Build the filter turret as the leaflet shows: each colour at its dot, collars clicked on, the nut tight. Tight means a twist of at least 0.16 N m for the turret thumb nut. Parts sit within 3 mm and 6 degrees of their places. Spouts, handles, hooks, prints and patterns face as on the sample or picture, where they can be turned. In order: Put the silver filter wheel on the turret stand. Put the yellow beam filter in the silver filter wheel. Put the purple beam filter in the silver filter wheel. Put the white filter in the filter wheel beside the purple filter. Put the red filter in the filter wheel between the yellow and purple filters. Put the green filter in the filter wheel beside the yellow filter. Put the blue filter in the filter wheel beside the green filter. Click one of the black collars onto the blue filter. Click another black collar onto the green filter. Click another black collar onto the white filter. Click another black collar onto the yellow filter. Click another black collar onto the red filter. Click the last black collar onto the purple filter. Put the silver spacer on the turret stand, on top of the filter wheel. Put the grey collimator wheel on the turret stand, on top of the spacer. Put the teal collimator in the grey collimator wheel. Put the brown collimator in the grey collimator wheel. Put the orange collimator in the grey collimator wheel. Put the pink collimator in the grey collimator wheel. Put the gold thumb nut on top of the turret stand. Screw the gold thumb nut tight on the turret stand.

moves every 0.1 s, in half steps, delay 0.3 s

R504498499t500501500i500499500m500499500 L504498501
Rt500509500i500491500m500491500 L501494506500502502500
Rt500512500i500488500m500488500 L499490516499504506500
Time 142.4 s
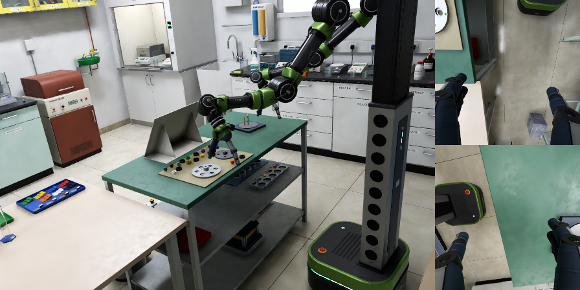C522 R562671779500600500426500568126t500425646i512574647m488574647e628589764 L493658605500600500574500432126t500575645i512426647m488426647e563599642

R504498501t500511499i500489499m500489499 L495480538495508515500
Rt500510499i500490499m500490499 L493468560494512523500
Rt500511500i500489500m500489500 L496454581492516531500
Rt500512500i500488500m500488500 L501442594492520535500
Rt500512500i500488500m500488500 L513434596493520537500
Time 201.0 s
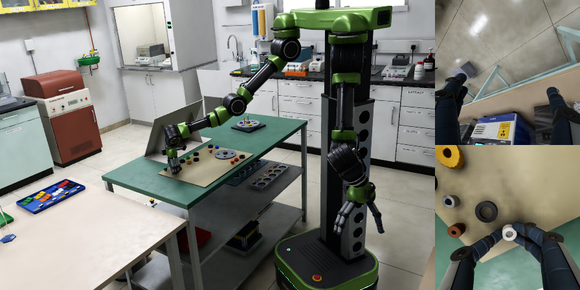C522 R424706688500600499546499411014t500485645i512516646m488516646e511627699 L597681497488593465597519516126t500575645i512426647m488426647e613656590

R505474505
R516460525500502500500
R535452555500508500500
R556456585500512500500
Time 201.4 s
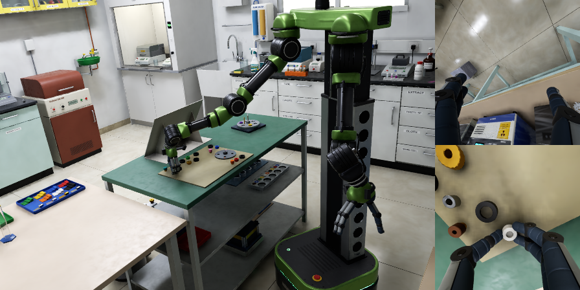C522 R424706688500600500546499411013t500486644i512516646m488516646e511627699 L597681497488593465597519516126t500575645i512426647m488426647e613656590

R570466606500516500500
R576476617500518500500
R578482622500518500500
R578484622500520498500
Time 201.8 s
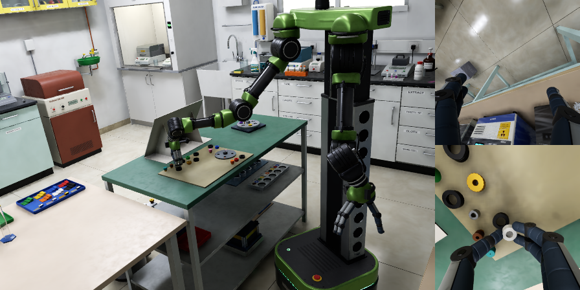C522 R429699697500600500542500409013t500486644i512516646m488516646e519636704 L597681497488593465597519516126t500575645i512426647m488426647e613656590

R578486620500522498500
R578486620500522498500
R578486620502524500500
R578486622502526500500
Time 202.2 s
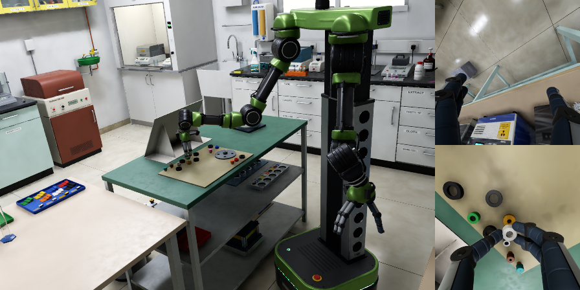C522 R442695717500600499532499405013t500486644i512516646m488516646e531648714 L597681497487593465597519516126t500575645i512426647m488426647e613656590

R578486622502526498500
R578488620500528498500
R578488620500528498500
R578486620500530500500
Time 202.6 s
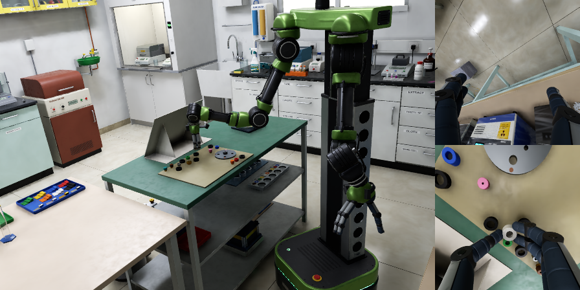C522 R454693737499600500518500402013t500486644i512516646m488516646e542654721 L597681497487593465597519516126t500575645i512426647m488426647e613656590

R578486620500530500500
R578486620500530500500
R578486620502532498500
R578486620502532498500
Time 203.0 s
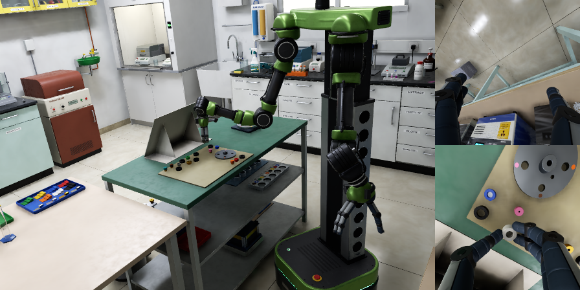C522 R465691755500600499504499400013t500486644i512516646m488516646e549657726 L597681497488593465597519516126t500575645i512426647m488426647e613656590

R576486619502532498500
R576486621500532500500
R578486620500532500500
R578486620500532500500
